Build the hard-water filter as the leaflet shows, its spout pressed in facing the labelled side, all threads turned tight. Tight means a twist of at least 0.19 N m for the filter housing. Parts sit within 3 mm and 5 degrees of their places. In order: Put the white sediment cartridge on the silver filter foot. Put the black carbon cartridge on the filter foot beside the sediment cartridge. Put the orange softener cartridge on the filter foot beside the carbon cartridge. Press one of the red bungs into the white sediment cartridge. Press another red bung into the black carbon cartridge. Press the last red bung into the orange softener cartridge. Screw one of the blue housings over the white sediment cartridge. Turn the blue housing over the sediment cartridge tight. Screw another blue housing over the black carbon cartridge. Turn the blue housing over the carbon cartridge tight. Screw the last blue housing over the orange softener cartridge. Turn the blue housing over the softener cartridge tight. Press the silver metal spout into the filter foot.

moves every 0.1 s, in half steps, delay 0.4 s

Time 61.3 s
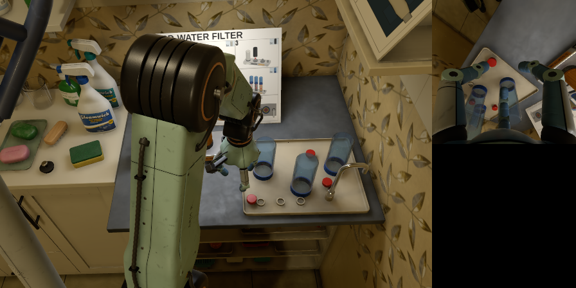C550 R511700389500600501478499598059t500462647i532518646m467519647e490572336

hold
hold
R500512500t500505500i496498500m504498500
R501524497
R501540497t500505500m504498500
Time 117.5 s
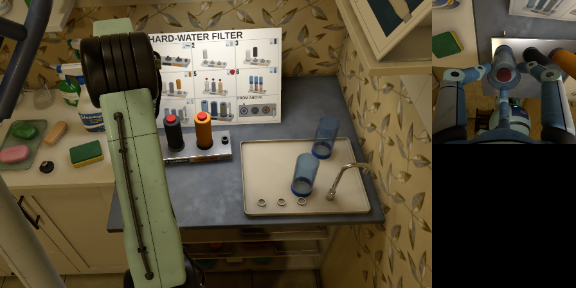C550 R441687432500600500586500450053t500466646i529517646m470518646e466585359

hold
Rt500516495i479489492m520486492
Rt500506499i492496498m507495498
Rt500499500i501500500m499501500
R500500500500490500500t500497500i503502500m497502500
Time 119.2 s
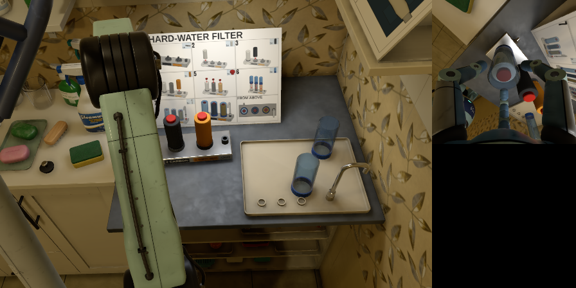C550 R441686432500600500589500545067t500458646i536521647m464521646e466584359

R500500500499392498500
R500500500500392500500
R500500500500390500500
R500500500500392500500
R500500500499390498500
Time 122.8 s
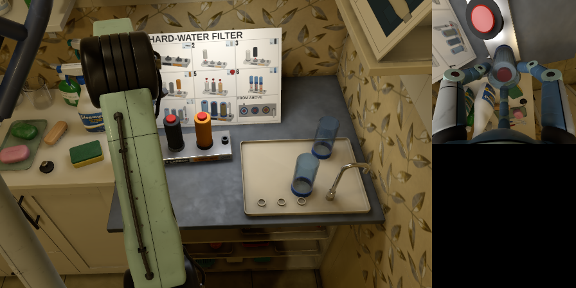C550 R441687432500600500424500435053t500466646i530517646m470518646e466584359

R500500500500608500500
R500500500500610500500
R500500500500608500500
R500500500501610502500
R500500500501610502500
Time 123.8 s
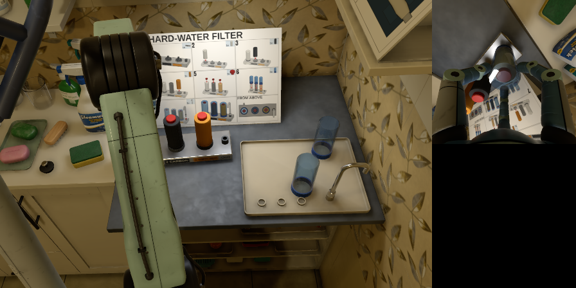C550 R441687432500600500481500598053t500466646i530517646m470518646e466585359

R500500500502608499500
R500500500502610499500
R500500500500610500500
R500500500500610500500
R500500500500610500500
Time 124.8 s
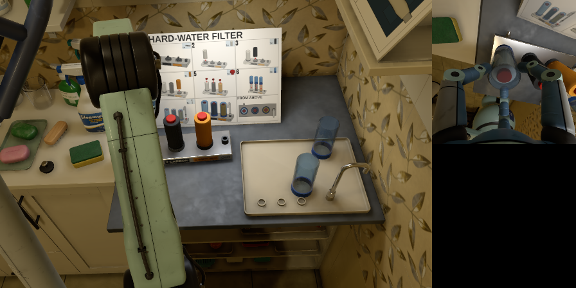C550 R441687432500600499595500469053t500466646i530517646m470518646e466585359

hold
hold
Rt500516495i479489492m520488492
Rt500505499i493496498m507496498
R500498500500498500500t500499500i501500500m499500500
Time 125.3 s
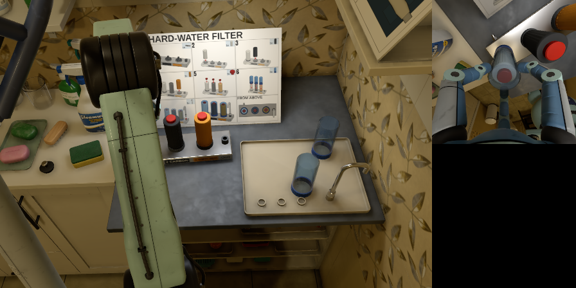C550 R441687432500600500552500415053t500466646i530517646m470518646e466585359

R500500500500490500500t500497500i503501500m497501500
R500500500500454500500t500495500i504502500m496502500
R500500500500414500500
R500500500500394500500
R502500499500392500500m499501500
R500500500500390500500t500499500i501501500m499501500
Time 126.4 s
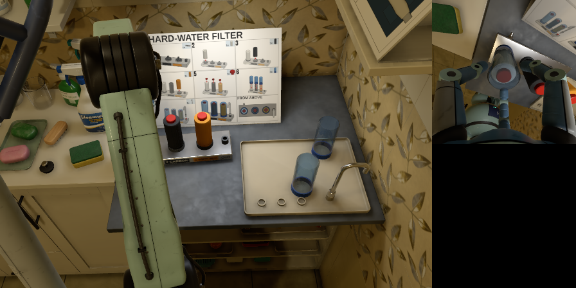C550 R441687432500600500600500506065t500460646i535520646m465520646e466585359

R500500500499392498500
R500500500499398498500
R500500500498438501500
hold
R500500500500498500500
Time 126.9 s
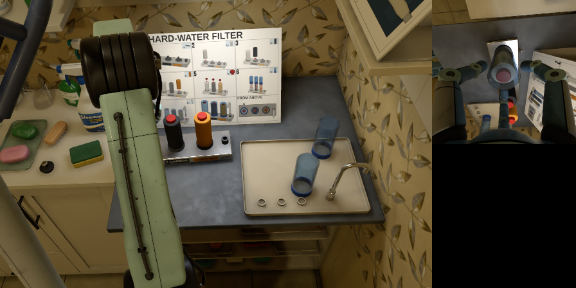C550 R441687432500600500545500589066t500459646i535521646m465521646e466585359

hold
Rt500504500i496498500m504498500
hold
Rt500504500i496498500m504498500
Rt500504500i496498500m504498500
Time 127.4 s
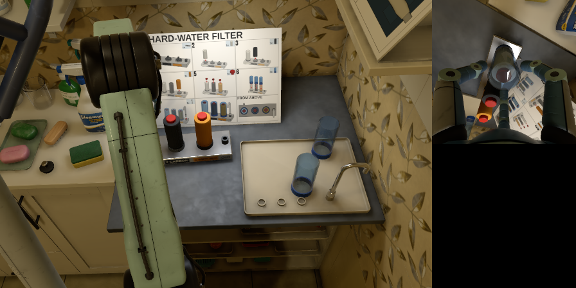C550 R441687432500600500509500600066t500459646i535521646m465521646e466585359

Rt500504500i496498500m504498500
Rt500500501i500499500m500499500
R500500500500508500500t500507498i490494497m510494497
R500500500500538500500t500516495i479488492m521488492
R500502500500568500500t500522491i472484487m527484487
R500500500500582500500t500521492i473485488m526484488
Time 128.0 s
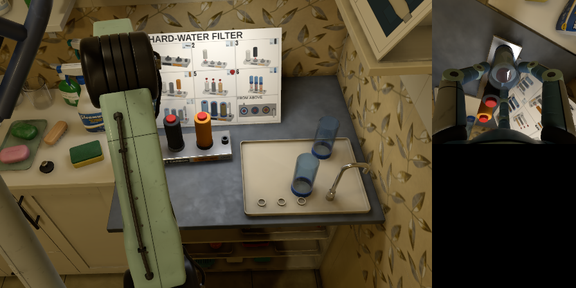C550 R441687432500600500509500600057t500464647i531518647m468519647e466585359

R500500500500582500500
R500500500500562500500t500520493
R500500500500540500500i473486488m525483488
R500500500500528500500
R500500500500526500500
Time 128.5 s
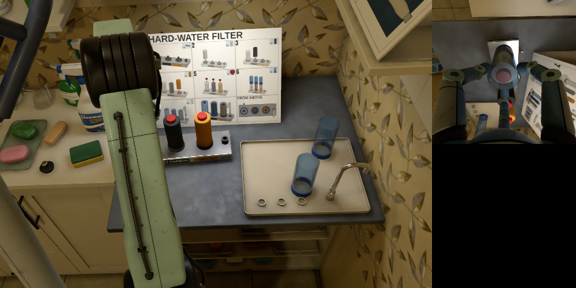C550 R441687432500600500557500582053t500466646i530517646m471518646e466585359

R500500500500526500500
R500498500500526500500
R500498500500528500500
R500500500500528500500
R500500500500526500500
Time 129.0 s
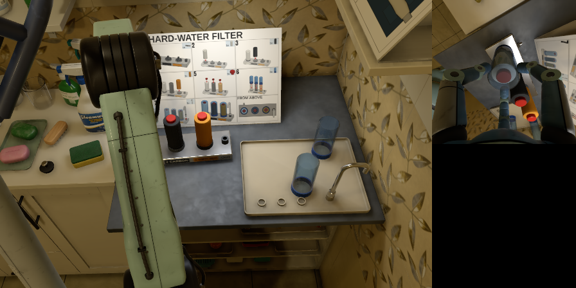C550 R441687432500600500582500557053t500466646i530517646m470518646e466585359

R500498500500526500500
R500498500500526500500
R500498500502526499500
R500498500502528499500
R500498500500528500500
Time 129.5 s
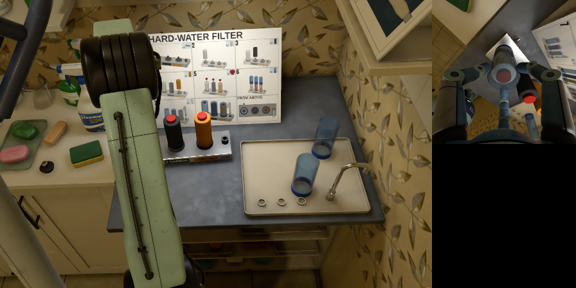C550 R441687432500600500594500534053t500466646i530517646m470518646e466585359

R500498500500528500500i472488488m524482488
R500498500500526500500
R500498500500520500500
R500498500500514500500
R500498500500512500500
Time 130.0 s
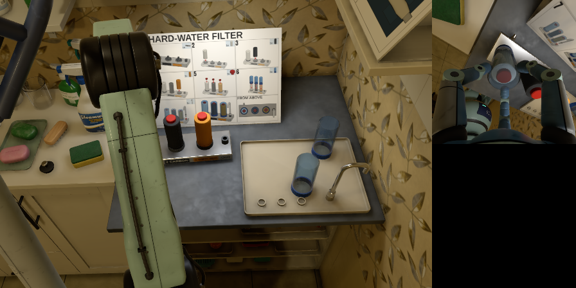C550 R441687432500600500600500507053t500466646i530516646m471519646e465585359

R500500500500496500500
Ri471489488m523481488
hold
hold
hold
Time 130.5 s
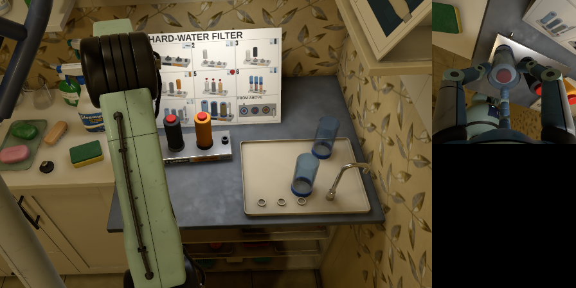C550 R441687432500600500600500496053t500466646i530516646m471519646e465585359

Rt500511497i484493495m514489495
Rt500501500i498499500m502499500
Rt500498500i502501500m498501500
Rt500496500i503502500m497502500
Rt500493500i507504500m494503500
Rt500492500i507505500m493503500
Rt500495500i505503500m495502500
hold
R500492500
R502478499500498500500
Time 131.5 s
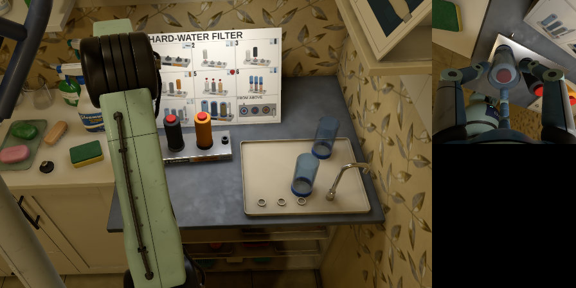C550 R441687432500600500600500499062t500461646i533519646m467520646e465585359

R515462495500486500500
R540448487500462500500
R566448479500440500500
R589462472498426501500
R601480469497422499500
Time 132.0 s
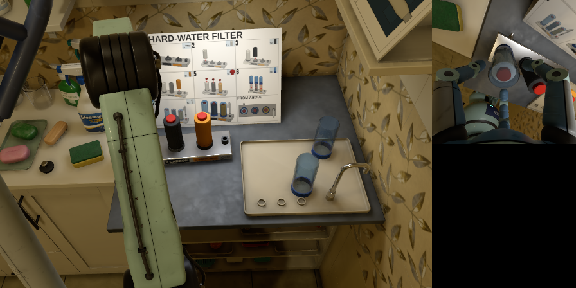C550 R441685432500600500600500500072t500456646i538522646m462522646e466584358

R602492468499424498500
R604496467499426498500
R603500465499428498500
R604504467499426498500
R606506466499424498500
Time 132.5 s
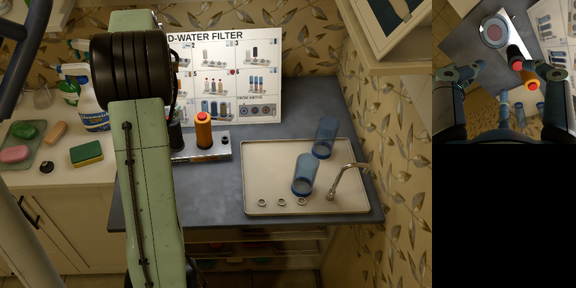C550 R461674426500600500585500553072t500456646i538522646m462522646e474577348

R601506466499426498500
R603508465499424498500
R602508468499426498500
R606508466499424498500
R604508467499424498500
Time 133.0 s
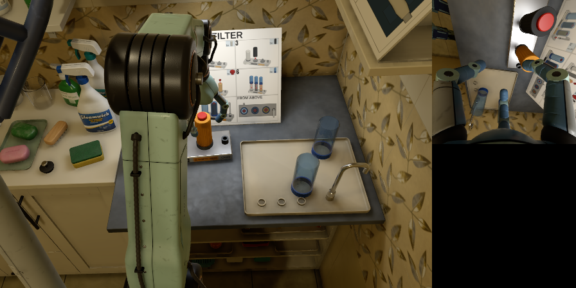C550 R492675416500600501523500597072t500456646i538522646m462522646e484572338

R604508467498424496500
R602506468498424496500
R602508468499424498500
R601508469499426498500
R596508469499430498500
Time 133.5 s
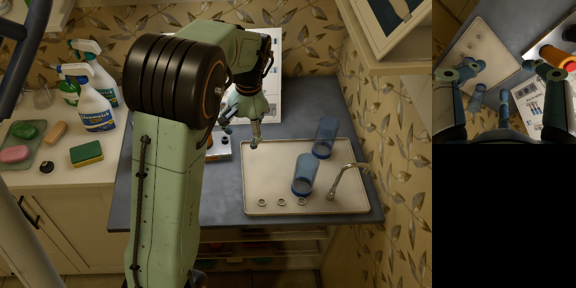C550 R518677407499600501460499592072t500456646i538522646m462522646e490572337

R583510473499440498500
R557510481499458498500
R533508491499474498500
hold
R503500501
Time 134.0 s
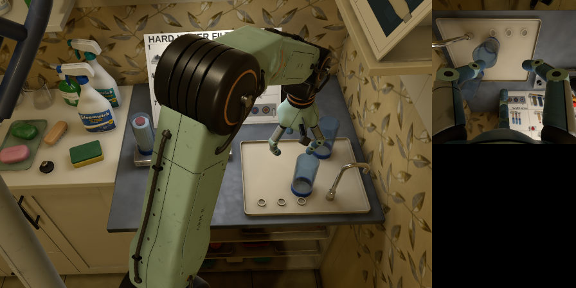C550 R546679398499600500410499544072t500456646i538522646m462522646e500575338

R500500500
hold
R500506500
R501518502
R502534504
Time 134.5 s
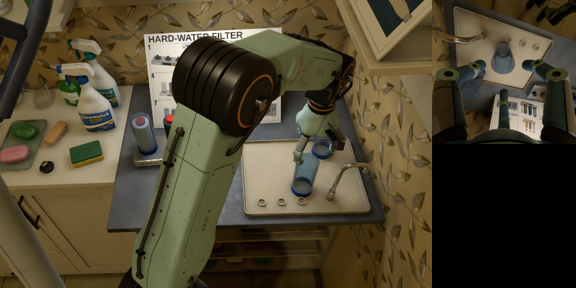C550 R554680396500600500403500523072t500456646i538522646m462522646e503577339

R504550503
R503552501
R500544500
R500526500
hold
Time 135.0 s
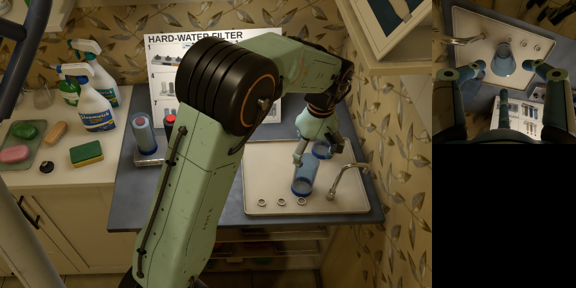C550 R554686396500600500403500523072t500456646i538522646m462522646e506579341

R499502498
hold
hold
Rt500505500i496497500m504498500
hold
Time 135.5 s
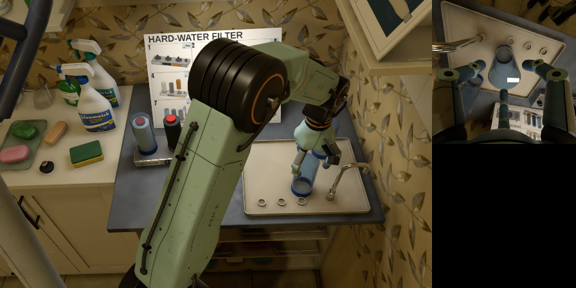C550 R555694396500600500403500523072t500456646i538522646m462522646e508581344

hold
Rt500504500i496498500m504498500
Rt500504500i496498500m504498500
Rt500504500i496498500
Rt500504500i496498500m504498500
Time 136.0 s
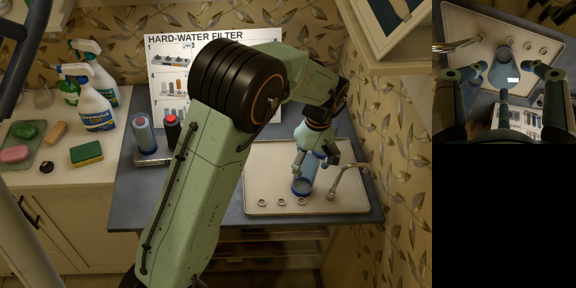C550 R554694396500600500403500523064t500460646i535520646m465520646e508581344

Rt500499500i496498500m499500500
Rt500506499i491495498m509495498
R498500501t500515496i481489493m519489493
Rt500523492i474485487m529484487
hold
R498492501500498500500m527484488
R490480503500496500500
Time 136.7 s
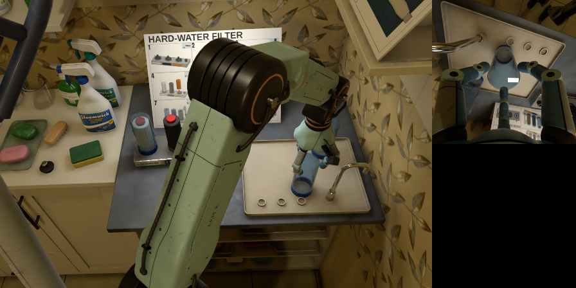C550 R554694396500600500403500523057t500464646i530517647m468518646e508581344

R474466510500492500500
R451452519500488500500
R433442526500482500500
R419442530500478500500
R414444533500476500500
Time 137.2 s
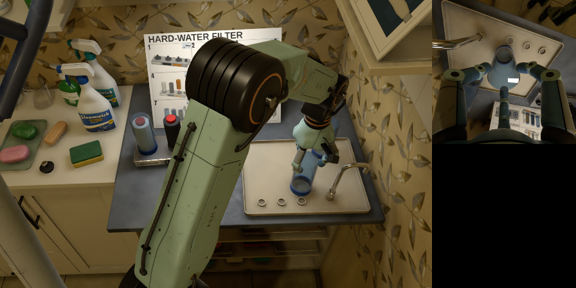C550 R553692397500600500402500522053t500466646i529517646m469518646e506580343

R415446535501476502500
R415446535499476503500
R412446534499474503500
R412450534501476502500
R410450535501478502500
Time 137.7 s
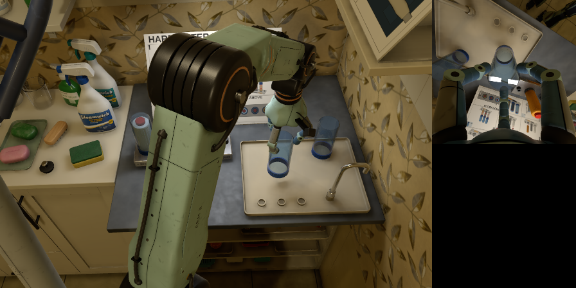C550 R532676404501600500400501502053t500466646i529517646m469518646e493573337

R411450537500478500500
R412450538500476500500
R412454538499476503500
R409456537499478503500
R406464539501478502500
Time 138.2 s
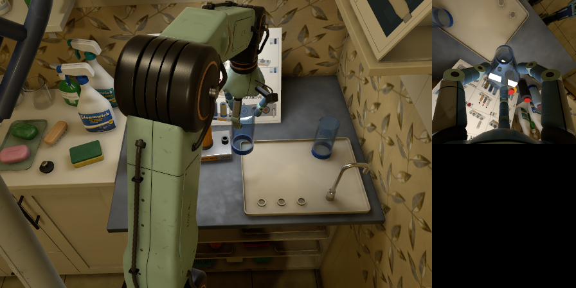C550 R508661414501600500402501479053t500466646i529517646m469518646e486571335

R407476541501476502500
R407488543501476502500
R411506541501478502500
R425520534501482502500
R451524524501488502500
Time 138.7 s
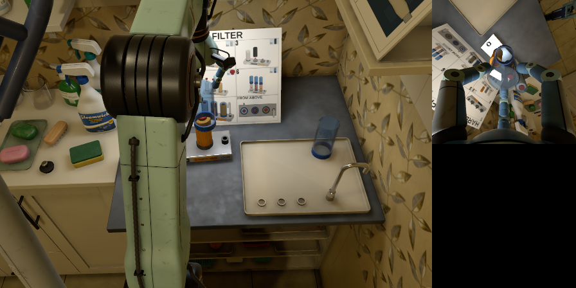C550 R485650423501600500408501460053t500466646i529517646m469518646e481572338

R477518511501494502500
R493508503
R498502501i476485489m526483488
R500500500
hold
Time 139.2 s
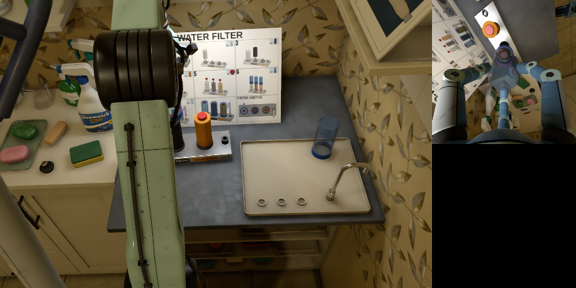C550 R464652433501600500417500444053t500466646i529517646m469518646e475577348

R500504500
R502514499
R502524499
R500530500
R500538500
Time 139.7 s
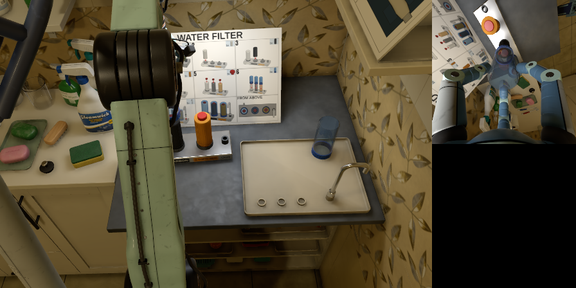C550 R463653433500600500417500444053t500466646i529517646m469518646e475577348

R499548498
R499556498
R500562500
R500564500
R500564500
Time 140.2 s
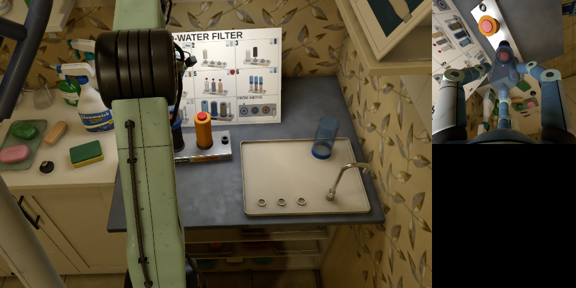C550 R463663433500600500417500444053t500466646i529517646m469518646e475578350

R502556499
R502540499
R499528498
R499520498
R500512500500498500500
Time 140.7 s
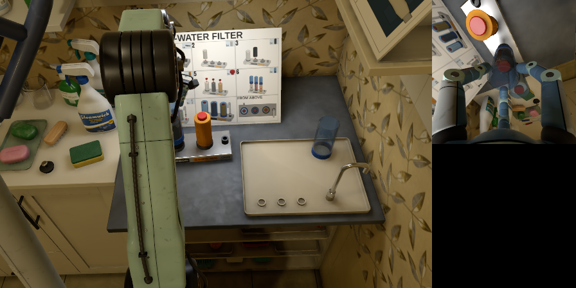C550 R463679433500600500417500444053t500466646i529517646m469518646e475581354

hold
hold
R500502500500546500500
R500502500500592500500
R500502500500608500500
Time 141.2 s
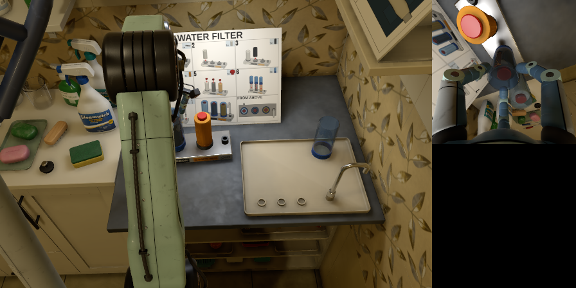C550 R463685433500600500418500443053t500465646i529517646m469517646e474583357

R500504500500608500500
R500504500501608502500
R500502500499608503500
R502502499498610501500
R502504499500610500500
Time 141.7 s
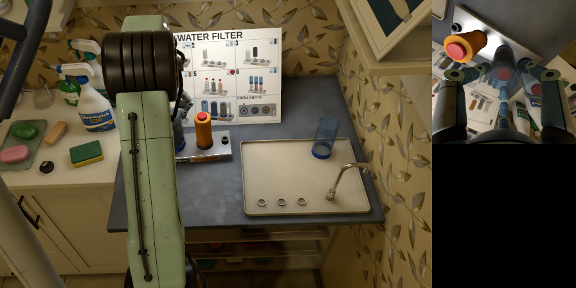C550 R463685433501600500401500515053t500466646i529516646m469518646e474583357

R502502499500610500500
R502502499501608502500
R502504499501610502500
R502502499500608500500
R502502499500606500500
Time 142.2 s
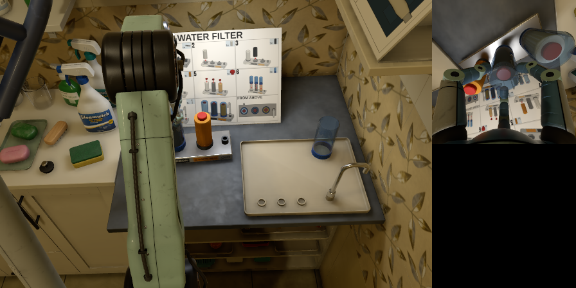C550 R463685433500600500452500588053t500466646i529517646m469518646e474583357

R502504499500610500500m525481488
R503502496500608500500
R501502497500610500500
R501504497500610500500
R501502497500610500500
